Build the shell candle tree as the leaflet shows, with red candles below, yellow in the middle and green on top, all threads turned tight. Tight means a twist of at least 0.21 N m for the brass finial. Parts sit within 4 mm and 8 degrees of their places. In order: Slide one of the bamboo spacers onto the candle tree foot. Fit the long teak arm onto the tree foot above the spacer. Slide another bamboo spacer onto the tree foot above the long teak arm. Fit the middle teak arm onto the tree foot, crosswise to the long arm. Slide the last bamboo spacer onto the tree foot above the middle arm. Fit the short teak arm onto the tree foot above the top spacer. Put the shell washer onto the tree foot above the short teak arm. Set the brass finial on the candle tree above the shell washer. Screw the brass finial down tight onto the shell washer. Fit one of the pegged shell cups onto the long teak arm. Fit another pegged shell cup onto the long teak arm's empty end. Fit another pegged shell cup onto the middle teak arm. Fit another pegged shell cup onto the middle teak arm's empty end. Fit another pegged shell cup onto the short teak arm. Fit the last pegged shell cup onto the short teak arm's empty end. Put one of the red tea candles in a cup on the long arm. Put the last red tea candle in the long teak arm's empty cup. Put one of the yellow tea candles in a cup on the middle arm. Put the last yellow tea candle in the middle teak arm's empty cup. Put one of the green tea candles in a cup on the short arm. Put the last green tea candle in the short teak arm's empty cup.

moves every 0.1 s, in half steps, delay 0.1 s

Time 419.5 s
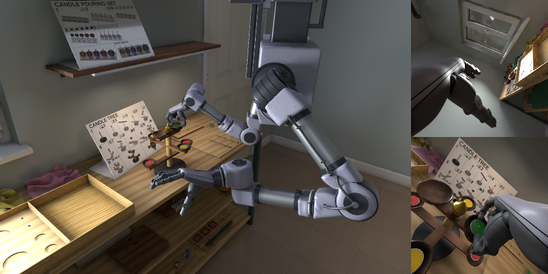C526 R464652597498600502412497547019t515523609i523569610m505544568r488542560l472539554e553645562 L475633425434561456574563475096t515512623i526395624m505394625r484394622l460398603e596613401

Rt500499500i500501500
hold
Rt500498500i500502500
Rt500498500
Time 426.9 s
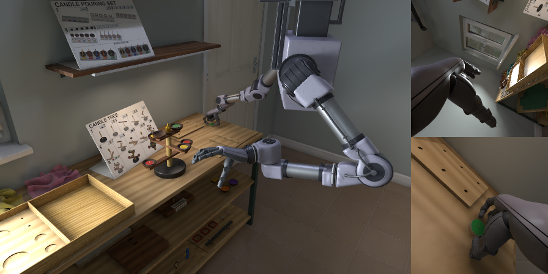C526 R512706723498600501413497549029t515516608i524576610m505543574r489540566l473538559e576620653 L503633460434561456574563475096t515512623i526395624m505394625r484394622l460398603e624613436

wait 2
Rt500501500i500498500
Rt500504500i499495500
Rt500505500
Rt500506500i499495500
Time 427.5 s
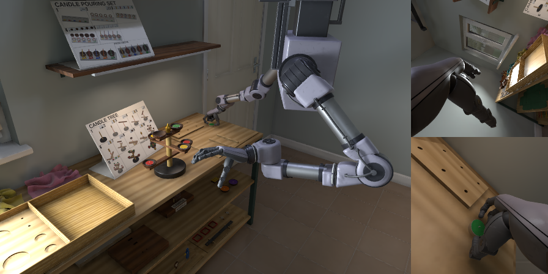C526 R512706723498600501413497549027t515517608i523574610m505543574r489540566l473538559e575620653 L503633460434561456574563475096t515512623i526395624m505394625r484394622l460398603e624613436

Ri499495500
Rt500503500i499495500
Rt500498499i500499499
Rt500501499i500497498m500500498r500500499l500500499
R502498498t501503499i500497498m500500497r500500497l500500497
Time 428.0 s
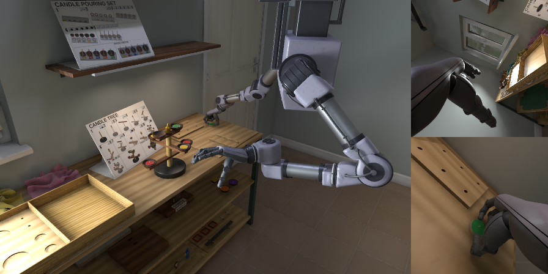C526 R512706723498600501413497549020t515521609i523569610m505543574r489540566l473538559e575620653 L503633460434561456574563475096t515512623i526395624m505394625r484394622l460398603e624613436

R500486500t501505499i500496499m500500497
R500472498m500500497r500500497
R492454492m500500497r500500497l500500498
R481442481t500504499i500495499m500500497l500500498
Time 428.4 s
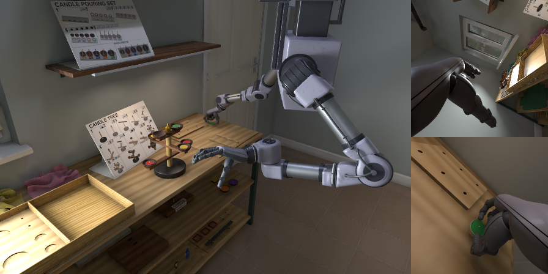C526 R512703723498600501413497549019t516522608i523568609m505543571r489540563l473538556e580621654 L503633459434561456574563475096t515512623i526395624m505394625r484394622l460398603e624613436

R460434460m500500497r500500497l500500498
R445432443m500500497r500501497l500501498
R438436433
R440440429m500501498
